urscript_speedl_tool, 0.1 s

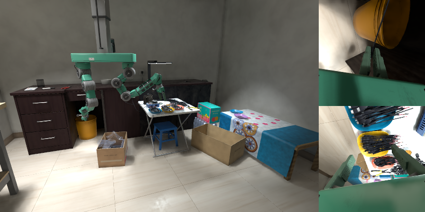R 39 402 1650, 26 97 1, -41 10 91, 104. L -976 758 1945, -25 73 63, 10 -63 77, 9. Base. Camera 1116, 0 28 96, 100 0 0

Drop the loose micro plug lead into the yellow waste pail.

speedl(in_tool([0.000, 0.000, 0.000, 0.00, 0.00, 0.00]), a=5) # right
rq_move(0) # right
speedl(in_tool([0.060, 0.141, 0.185, -0.11, 0.26, 0.44]), a=5) # left
rq_move(242) # left
set_base([0.000, 0.000, 0.00])
